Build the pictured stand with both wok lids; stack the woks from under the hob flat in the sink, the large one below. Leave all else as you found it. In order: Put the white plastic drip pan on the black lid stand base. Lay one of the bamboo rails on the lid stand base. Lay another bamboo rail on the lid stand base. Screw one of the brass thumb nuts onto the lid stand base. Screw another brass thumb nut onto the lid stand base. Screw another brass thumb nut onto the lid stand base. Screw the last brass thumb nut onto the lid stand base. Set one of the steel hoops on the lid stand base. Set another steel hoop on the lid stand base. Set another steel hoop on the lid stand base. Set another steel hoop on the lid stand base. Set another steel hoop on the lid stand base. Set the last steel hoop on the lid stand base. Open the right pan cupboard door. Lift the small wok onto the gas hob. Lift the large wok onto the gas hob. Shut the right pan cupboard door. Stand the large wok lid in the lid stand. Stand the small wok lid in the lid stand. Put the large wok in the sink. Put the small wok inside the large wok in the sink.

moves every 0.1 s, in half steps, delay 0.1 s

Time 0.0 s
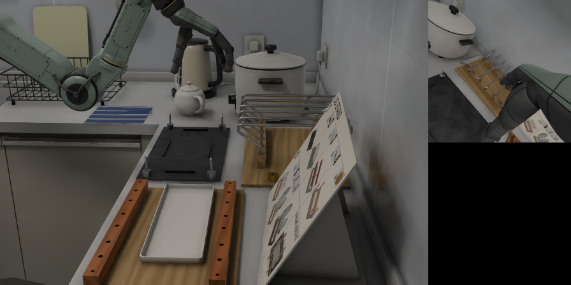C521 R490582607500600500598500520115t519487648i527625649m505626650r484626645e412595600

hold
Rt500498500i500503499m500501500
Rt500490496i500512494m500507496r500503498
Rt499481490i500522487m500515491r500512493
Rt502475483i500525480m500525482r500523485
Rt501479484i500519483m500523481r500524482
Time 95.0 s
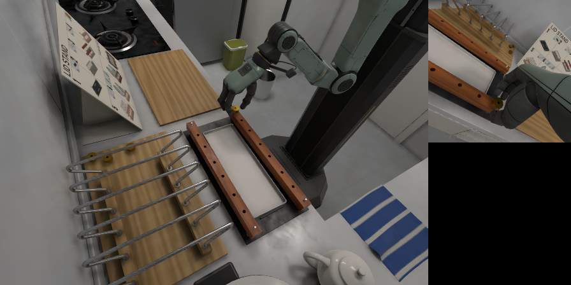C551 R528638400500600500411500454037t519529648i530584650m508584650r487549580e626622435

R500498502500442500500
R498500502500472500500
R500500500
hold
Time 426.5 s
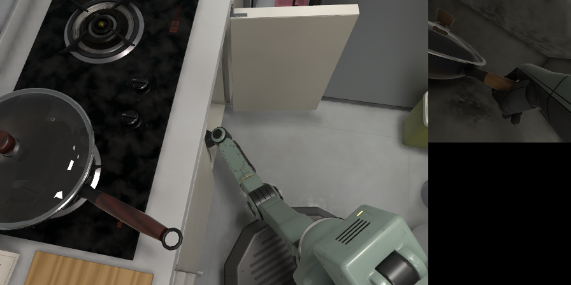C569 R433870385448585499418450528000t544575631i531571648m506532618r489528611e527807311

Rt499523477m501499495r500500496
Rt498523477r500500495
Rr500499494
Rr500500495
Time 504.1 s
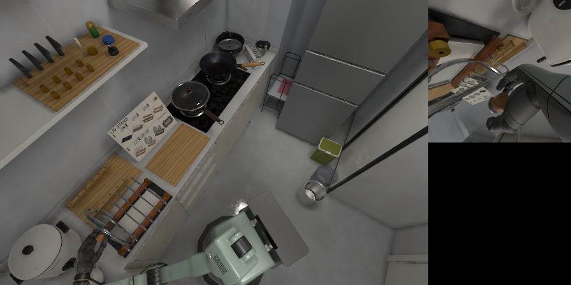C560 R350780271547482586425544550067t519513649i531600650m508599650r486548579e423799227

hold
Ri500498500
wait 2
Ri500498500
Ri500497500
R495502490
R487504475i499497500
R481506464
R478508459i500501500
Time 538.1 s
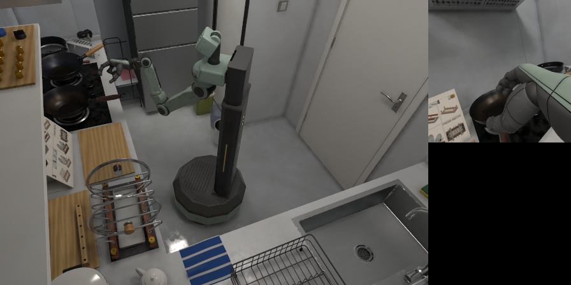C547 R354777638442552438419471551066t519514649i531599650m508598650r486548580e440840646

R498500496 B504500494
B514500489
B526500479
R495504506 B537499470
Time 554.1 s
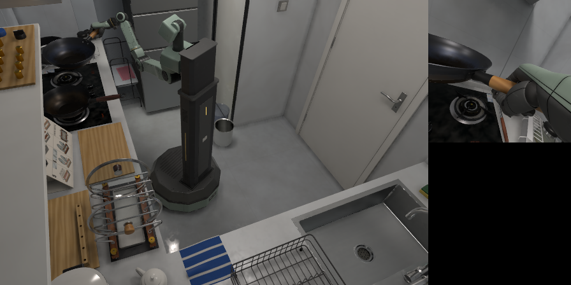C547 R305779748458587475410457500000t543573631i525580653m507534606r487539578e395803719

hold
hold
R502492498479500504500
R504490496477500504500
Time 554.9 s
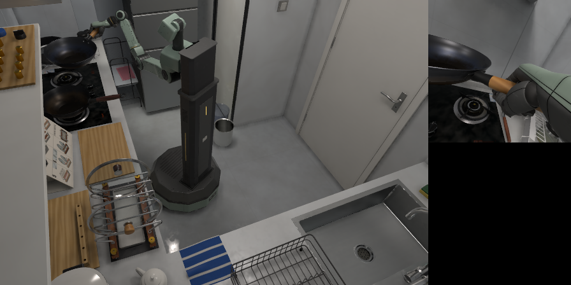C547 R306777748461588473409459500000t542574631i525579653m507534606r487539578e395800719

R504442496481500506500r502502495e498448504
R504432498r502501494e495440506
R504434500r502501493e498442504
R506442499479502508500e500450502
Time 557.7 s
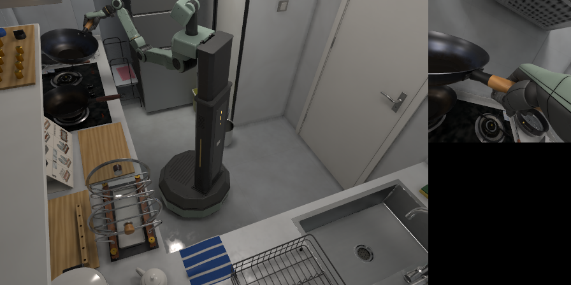C547 R315747712465588468409459489000t545578627i525576653m507534606r487541578e406769697

B451500527
B448500530
R504490498479498504500 B444500533
B442500536
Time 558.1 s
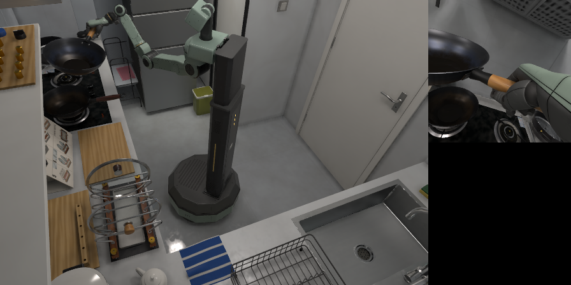C547 R327747685468588465411460481000t546579626i525575652m507534606r487541578e418769678

B440499539
B438499541
R504490498 B437499541
R506490501480500502500 B436499542
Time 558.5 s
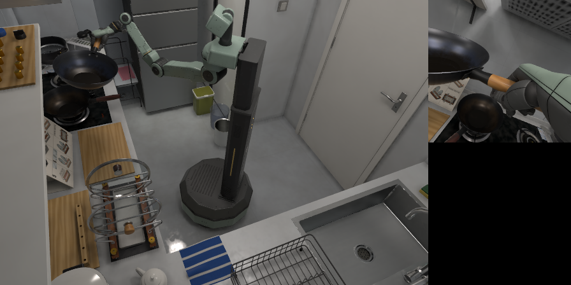C547 R344747652472588461414459470000t547579626i525575652m507534606r487541578e436769658

B435498544
B434498544
B434498543
B434498543
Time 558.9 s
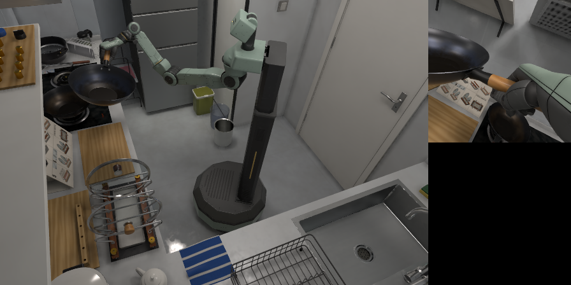C547 R367747619477588457418459459000t547579626i525575652m507534606r487541578e457769637

B435498543
B435498542
B436498541
R504490502 B438498540
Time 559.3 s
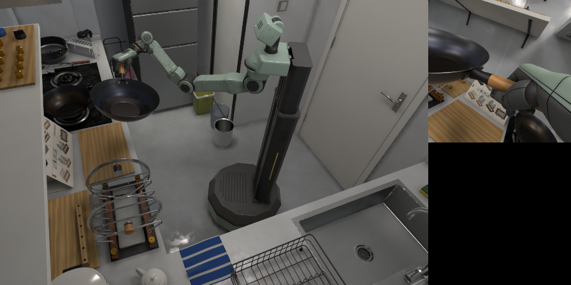C547 R394747590483588455424459449000t547579626i525575652m507534606r487541578e481769619

B440498538
B442498537
B444498536
B447498534
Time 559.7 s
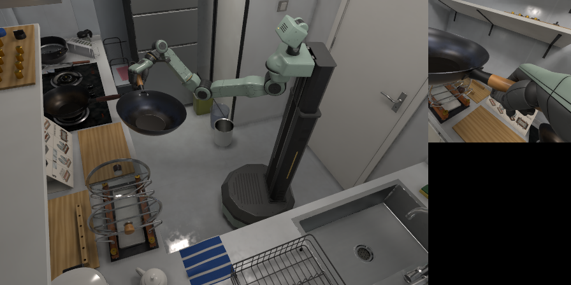C547 R421747567488588453431459441000t547579626i525575652m507534606r487541578e505769605

B450498531
B453499529
R502492504 B456499526
R501492506 B460499525
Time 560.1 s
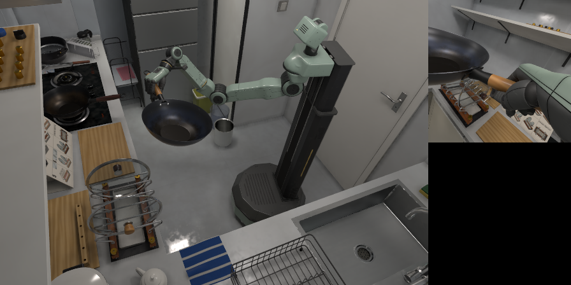C547 R446747550492588452437459434000t547579626i525575652m507534606r487541578e526769596

B464499523
B469499520
Rt508522473 B473499517
R499492506483502488500i500497499 B477499514
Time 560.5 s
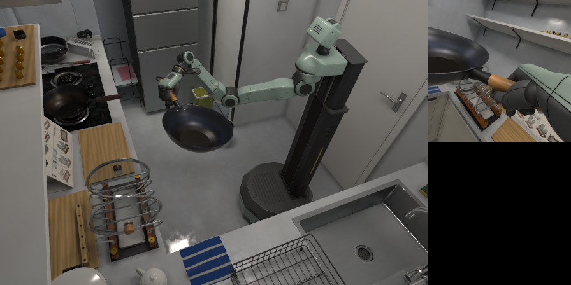C547 R464747539496587452442458430000t547579626i525575652m507534606r487541578e541769591

Ri500495499 B481500511
B486500508
Ri500496500 B491500506
Rt507522474i500497500 B496500504
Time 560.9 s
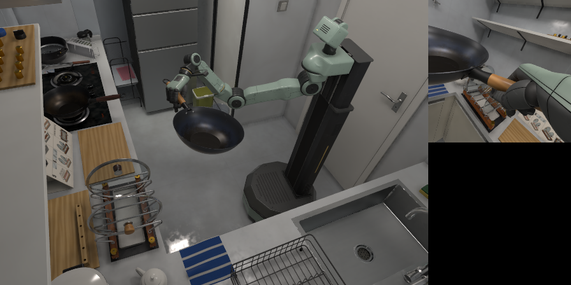C547 R473747536497587452443459429000t548579625i525573652m507534606r487541578e550769589

R500494500485500486500 B500500504
B504500509
B508500517
Rt507522473 B512500525
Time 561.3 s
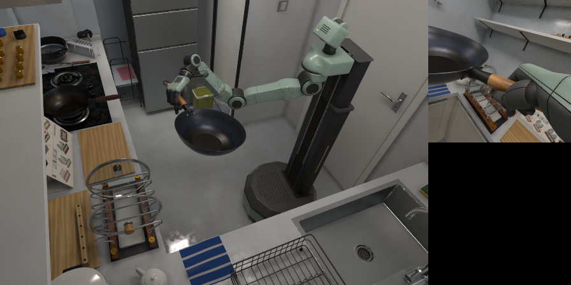C547 R473747532498588452444459427000t548579625i525574653m507534606r487541578e550769587

R504492496 B516500532
R502492498483500488500 B519500539
R502492500t507522474 B522501546
B525501552
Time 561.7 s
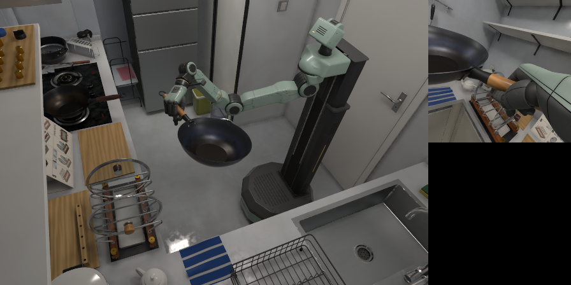C547 R474747510503588452452459422000t549579625i525574653m507534606r487541578e545769574

R504492498485500488500 B528501556
B530501560
R502492500 B531502564
B532502567
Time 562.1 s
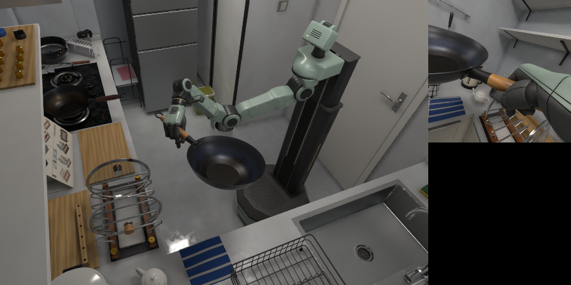C547 R480747473511588453467459415000t549579625i525574653m507534606r487541578e539769550

B532502567
B533502566
R504490504488498485500 B533502566
B532502564
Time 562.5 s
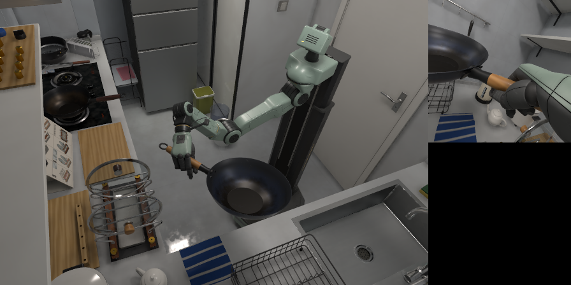C547 R495747432520588457485459410000t550580624i525574653m507534606r487541578e538769520

B530502562
B528502558
B526502553
B524501546
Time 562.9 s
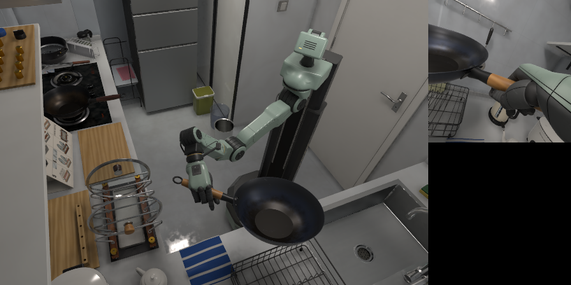C547 R517747398528588461502459409000t550580624i525573653m507534606r487541578e542769492

R499490508492500481500 B521501540
B517501534
B514501528
R501488506 B510501519
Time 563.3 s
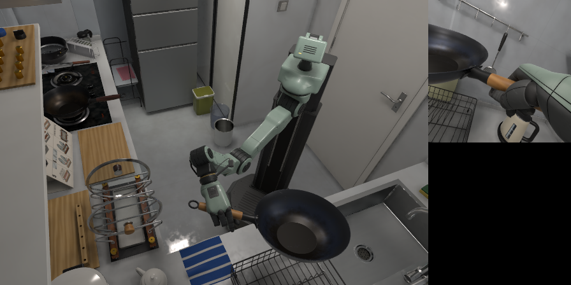C547 R532747379532587464513458410000t550580624i525573653m507534606r487541578e547770474

R499490506498500480500 B506501511
R495490508
hold
hold
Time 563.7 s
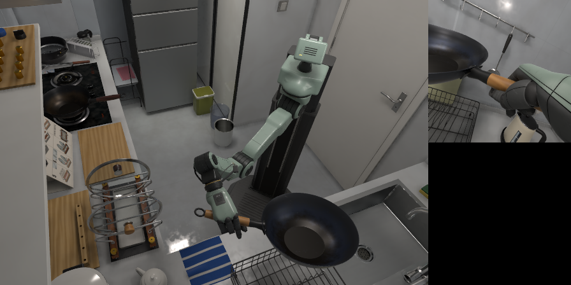C547 R536747375533588465516458411000t550580624i525573653m507534606r487541578e549769468

hold
R502492502500500478500
hold
hold
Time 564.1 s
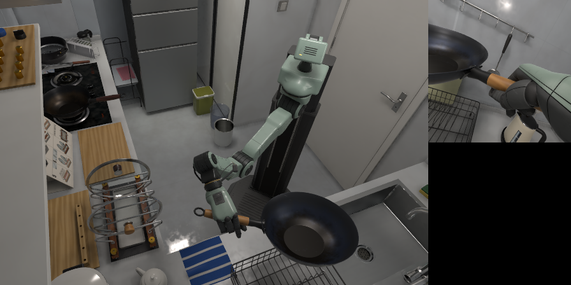C547 R536747375534587465516458410000t550579624i525573653m507534606r487541578e549769468

R501490506500500480500
hold
hold
R528506505502492482500
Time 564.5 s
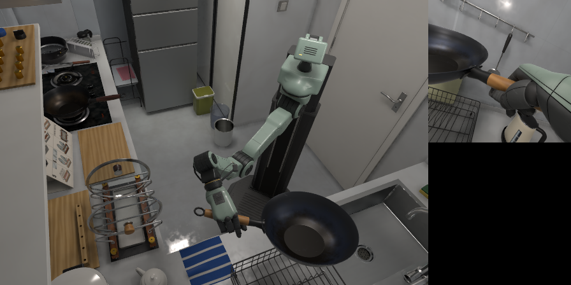C547 R536747375534588466515459410000t550580624i525573653m507534606r487541578e549769468

R560524506506484485500
R584536507510480485500
R592540506512476485500
R594542506512476485500
